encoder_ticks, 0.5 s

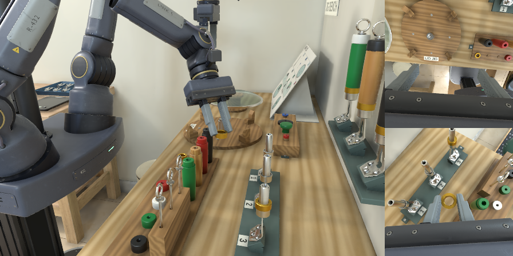R joints -48 52 -14 84 -45 65 112, 522 -11 167, 37 -45 -81, -77 -64 0, 28. L joints -11 9 -11 86 -18 85 2, 428 295 321, 0 0 -100, 0 -100 0, 110. Torso joints 506. Base. Camera 637 -640 421, -26 89 -37, 96 27 -3
1502,2644,1886,2999,1531,2790,3317,28,1923,2156,1928,3026,1839,3016,2073,110,506,0,0,2048

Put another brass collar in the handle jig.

1610,2703,1877,2824,1536,2794,3177,0,1923,2156,1928,3026,1839,3016,2073,110,506,0,0,2048
